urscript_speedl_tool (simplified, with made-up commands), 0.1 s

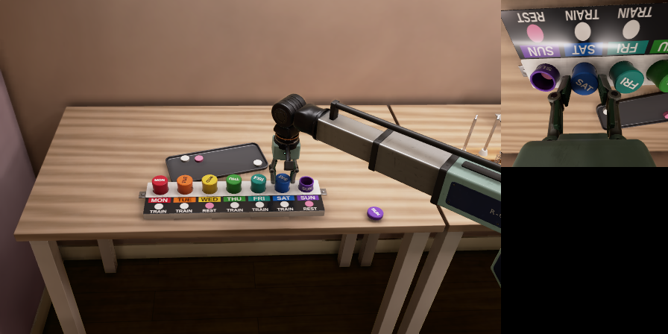R 122 931 1076, 0 100 0, -100 0 -6, 43. Base. Camera 1842, 2 64 77, 100 -3 0

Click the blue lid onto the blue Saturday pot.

speedl(in_tool([0.000, 0.000, 0.000, 0.00, 0.00, 0.00]), a=5)
rq_move(107)
set_base([0.000, 0.000, 0.00])
